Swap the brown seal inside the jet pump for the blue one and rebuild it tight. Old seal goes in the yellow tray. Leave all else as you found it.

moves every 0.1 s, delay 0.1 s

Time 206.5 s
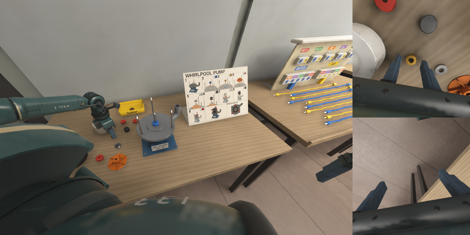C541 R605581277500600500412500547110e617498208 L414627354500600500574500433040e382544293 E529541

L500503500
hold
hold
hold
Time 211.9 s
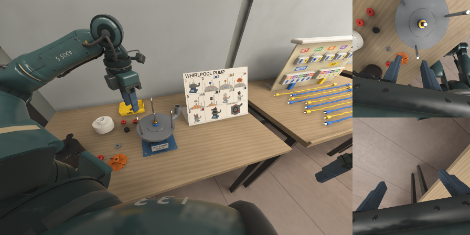C541 R605582277500600500412500547110e617498208 L455567332501600501574500432041e390540307 E529541

L456536471
Re500501500 L463547476e473515438
L471555481e483511445
L479559486e489503455
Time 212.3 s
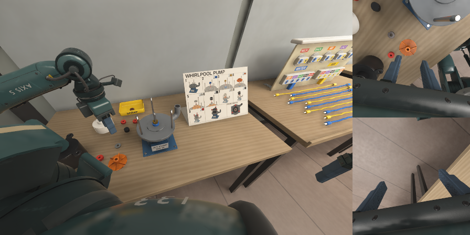C541 R605581277500600500412500547110e617498208 L440583322500600500574500432041e379545286 E529541

Re500500499 L485561490e494498470
Re500500499 L491558494e498496487
L495550496e500495500
L497538498e500497505
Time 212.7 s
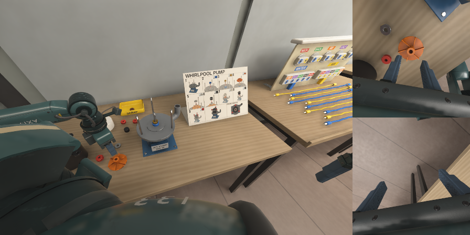C541 R605581277500600501412500547110e617498208 L434610318500600500574500432041e376545272 E529541

L499520500e501499506
L500505500500500500500e500499503
Le500500500
L500500500
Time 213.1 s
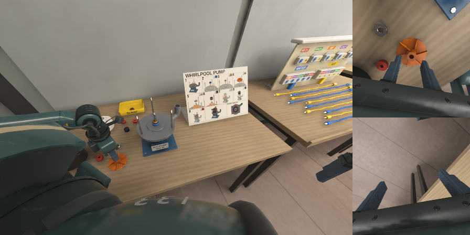C541 R605581277500600501412500547110e617498208 L434617318500600500574500432041e376544273 E529541

L500501500
L500509500
L500517499
L500518499
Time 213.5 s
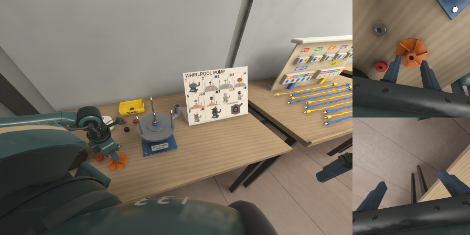C541 R605581277500600500412500547110e617498208 L434621318500600500574500432041e377543275 E529541

L500515500500500500476
L500509500
L500503500
hold
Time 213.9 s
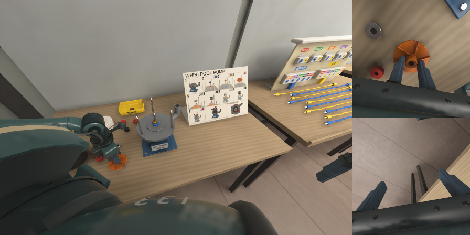C541 R605581277500600500412500547110e617498208 L434625318500600500574500432023e377543277 E529541

hold
hold
L500498500500500500493
L500487500500500500504
L501473501e498503488
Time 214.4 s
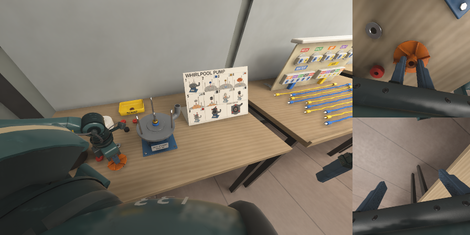C541 R605581277500600500412500547110e617498208 L434624317500600499574500432023e377543277 E529541

L502458501e497506486
L503448502
L505443504
L509440506
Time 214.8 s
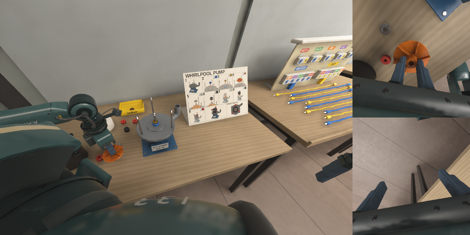C541 R605581277500600500412500547110e617498208 L435601318500600500574500432023e376545272 E529541

L512440508
L516441511e510501540
L522443515
L528448519
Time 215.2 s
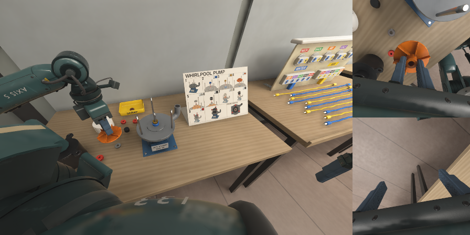C541 R605581277500600500412500547110e617498208 L442576323500600500573500432023e380545288 E529541

L536456523
L543465528
L548479532
L549493533
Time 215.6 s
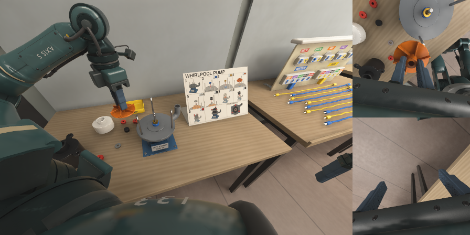C541 R605581277500600500412500547110e617498208 L457561333500600499573500432023e391539308 E529541

L546507530
L539517525e529497523
L525523517
L512523509
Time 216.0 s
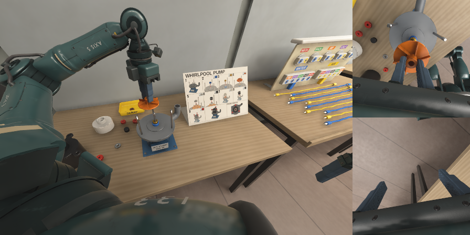C541 R605581277500600500412500547110e617498208 L475565346500600499573500432023e408536325 E529541

L504516503
hold
hold
hold
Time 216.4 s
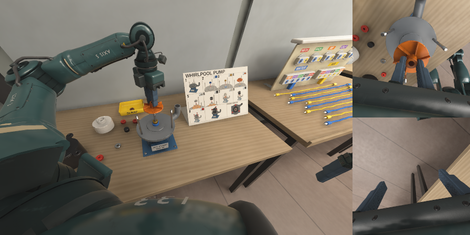C541 R605581277500600501412500547110e617498208 L477570347500600499573500432023e409537325 E529541

L500509500
L500518500
L499519500
L500517500
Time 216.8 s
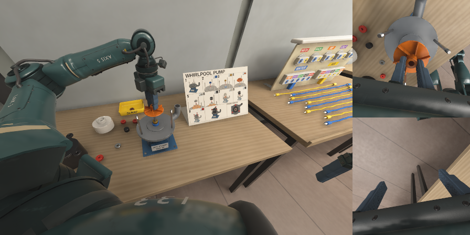C541 R605581277500600500412500547110e617498208 L476575347500600499574500432023e408539325 E529541

L500522500
L500528500
L500525500
L500518500
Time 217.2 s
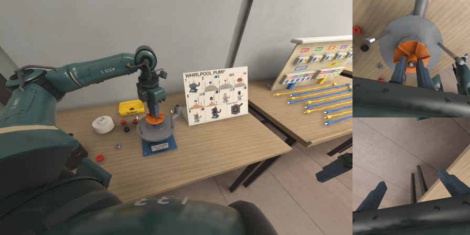C541 R605581277500600500412500547110e617498208 L477586347500600499574500432023e406542324 E529541

L500509500
hold
hold
hold
L500501500500500500515
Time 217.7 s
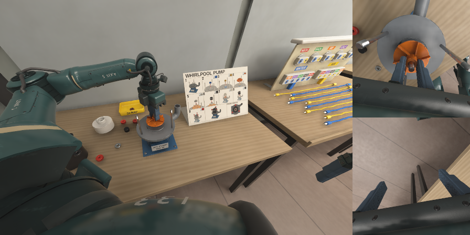C541 R605581277500600501412500547110e617498208 L476588347500600500574500432023e406543324 E529541

hold
hold
hold
L500497500
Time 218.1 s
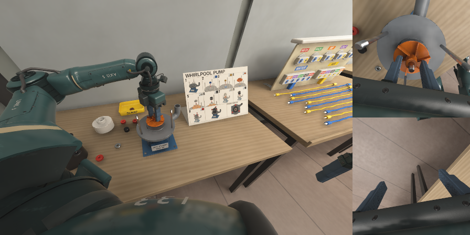C541 R605581277500600500412500547110e617498208 L476588347500600500574500432038e406543324 E529541

L500486500
L499474500500500500508
L496463499
L491457499e499484498
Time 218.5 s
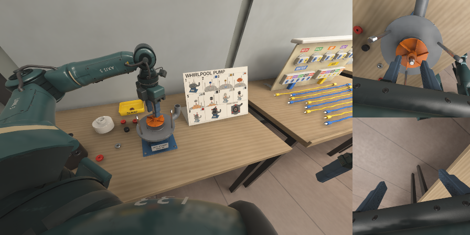C541 R605581277500600500412500547110e617498208 L476578347500600500574500432046e407540324 E529541

L479464497e490487491
L466477495
L453495494
L446510493
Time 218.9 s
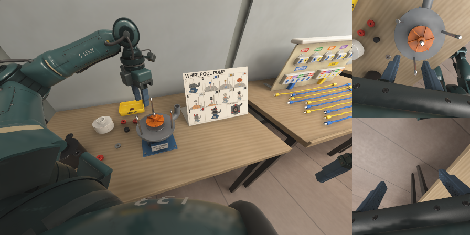C541 R605581277500600500412500547110e617498208 L462568345500600500573500432046e398539316 E529541

L446525493
L450535493
L455543494
L461549495
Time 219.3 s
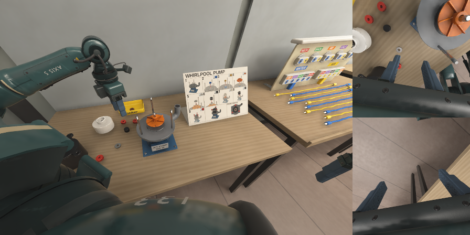C541 R605581277500600500412500547110e617498208 L440582341500600500573500432046e383543295 E529541

L468553495
L474555496e490501475
L480558497e495501486
L486555498e498500496
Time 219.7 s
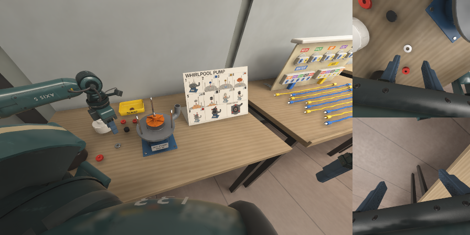C541 R605581277500600501412500547110e617498208 L428606339500600500574500432046e379543284 E529541

L492547499e500499503
L497535500e501500506
L499519500
hold
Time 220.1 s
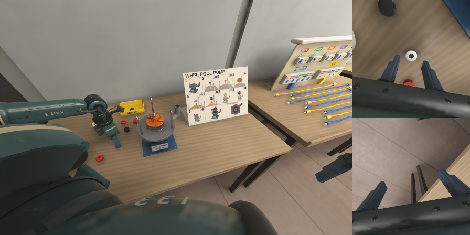C541 R605581277500600500412500547110e617498208 L426622339500600500574500432046e379543286 E529541

hold
hold
hold
L501508499
L501516499
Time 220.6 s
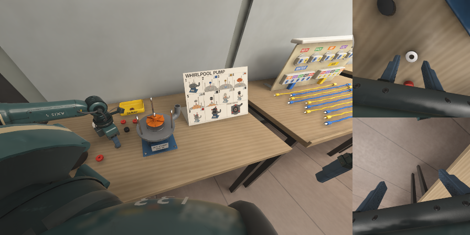C541 R605581277500600501412500547110e617498208 L426623339500600500574500432046e379543286 E529541

L500517500
L499514500500500500470
L500508500
hold
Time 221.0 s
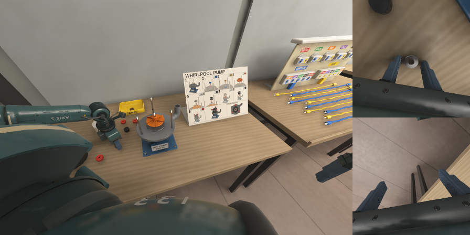C541 R605581277500600500412500547110e617498208 L426629339500600500574500432034e380543288 E529541

L500500499
hold
hold
L500498500
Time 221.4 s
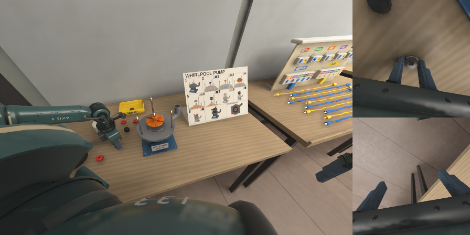C541 R605581277500600500412500547110e617498208 L426629339500600500574500432029e380543288 E529541

L500487501
L502472501
L505457501
L510447502
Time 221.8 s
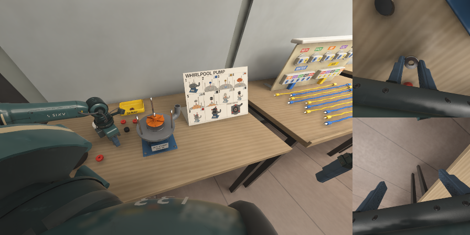C541 R605581277500600500412500547110e617498208 L427618339500600500574500432029e379543285 E529541

L516443503
L523442504
L531444505
L538448505
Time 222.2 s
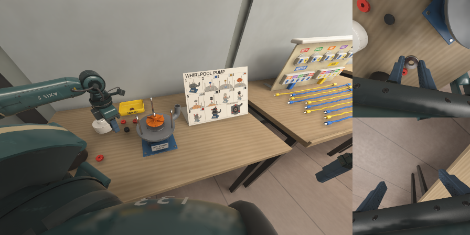C541 R605581277500600500412500547110e617498208 L436593341500600500574500432029e381543290 E529541

L544453506
L549458507
L553465508e536491549
L555472508e540485545
